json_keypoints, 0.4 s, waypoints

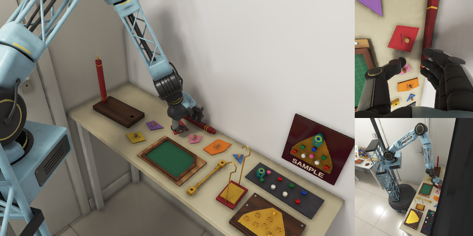R 648 -347 820, 40 -22 -89, 78 -43 45, 40, tips 0 -32 176, 30 30 178, 0 31 178, -30 31 178. Camera -355 -544 1635, 77 19 -61, 25 -97 1
{"arm": {"points": [600.2, -320.7, 927.0, 624.9, -333.8, 806.5, 671.4, -359.3, 833.5], "thumb": [0.0, -32.3, 175.7], "index": [30.3, 30.3, 178.2], "middle": [0.0, 30.5, 177.7], "ring": [-30.3, 30.5, 177.8]}}

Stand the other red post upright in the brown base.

{"arm": {"points": [603.4, -320.2, 920.9, 628.2, -333.5, 800.4, 675.2, -359.1, 827.9], "thumb": [0.0, -33.0, 175.6], "index": [30.3, 30.8, 178.2], "middle": [0.0, 30.9, 177.8], "ring": [-30.3, 30.8, 177.9]}}
